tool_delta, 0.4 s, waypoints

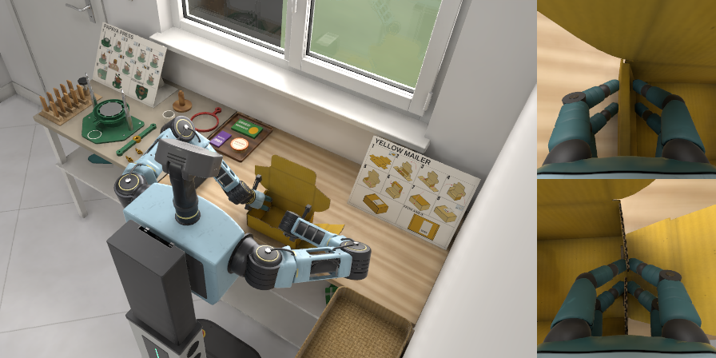R 179 1454 1109, 30 83 47, 84 0 -54, 0, tips 17 -5 130, 19 8 130, -19 6 131, -19 -7 131. L 21 1451 1250, 41 78 48, 85 -13 -51, 13, tips 18 14 131, 19 -15 129, -19 -17 129, -19 18 130. Base. Camera 1492, 2 72 69, 100 -3 0

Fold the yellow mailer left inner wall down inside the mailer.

R498501504500499500500t501511495i501480490m501482490r501517491 L499500503512500509487t500483492i500517492m500519492r500483493 B500500500
